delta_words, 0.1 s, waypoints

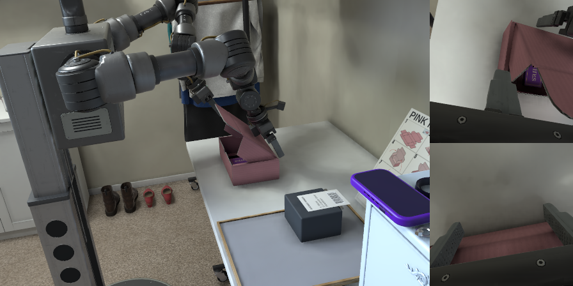R 162 600 1260, 41 91 7, 17 0 -98, 110. L -21 506 1390, 56 83 -3, 13 -12 -98, 0. Base. Camera 1491, -3 41 91, 100 8 0

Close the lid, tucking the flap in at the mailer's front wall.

R near 2 tipaway 0 L left 13 up 10 away 10 tipnear 11 cw 3 tipleft 12 B500500500
